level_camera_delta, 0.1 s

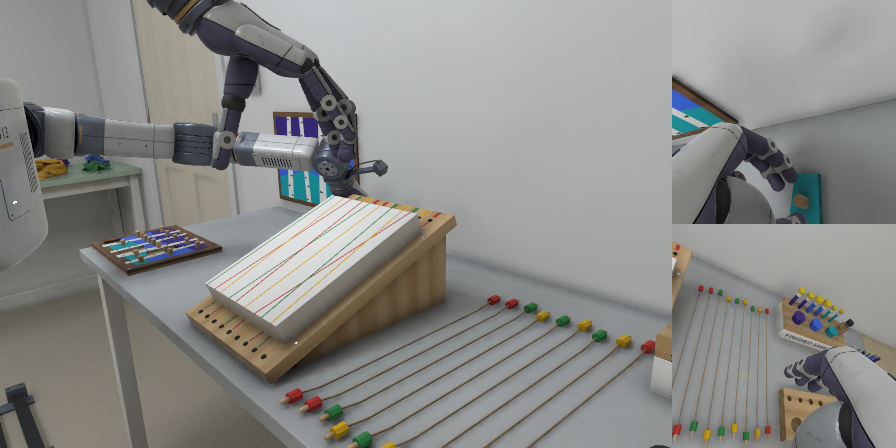R -56 66 511, 0 100 0, 97 0 24, 96, tips 15 -12 123, 21 106 124, 4 106 125, -13 107 122, -28 104 102. L 35 353 1200, 0 100 0, -36 0 -93, 26, tips 15 -26 124, 24 -67 125, 7 -67 125, -10 -40 66, -21 -39 60. Base. Camera 397, -1 27 96, 100 5 0

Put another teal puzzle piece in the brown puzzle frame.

R500500500 L500516500500500500492t500496500i500505500m500504500r500500500l500500500 B500500500
